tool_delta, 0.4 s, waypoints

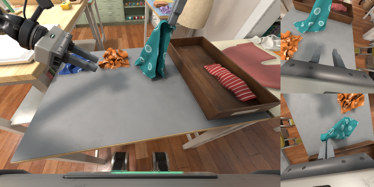R 93 100 345, -25 97 -4, -7 3 100, 2. L -151 198 273, 75 64 13, 17 0 -98, 36. Base. Head 0 53. Camera 353, 0 80 61, 100 0 0

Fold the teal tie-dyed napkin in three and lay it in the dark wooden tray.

R519474448501508495503 L500500500 B500500500
